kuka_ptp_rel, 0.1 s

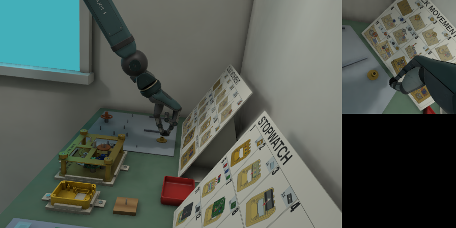R joints 19 70 77 -3 0, 697 -208 871, -1 0 -100, 94 -33 -1, 1, tips 15 35 124, 16 57 126, 7 45 63. Torso joints 792. Base. Camera 258 -950 1230, 49 80 -33, 87 -49 10

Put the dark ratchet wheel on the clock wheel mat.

PTP_REL {A1 -0.05, A2 1.86, A3 -1.58, A4 -0.28, A5 0.03}
GRIP(0.0)
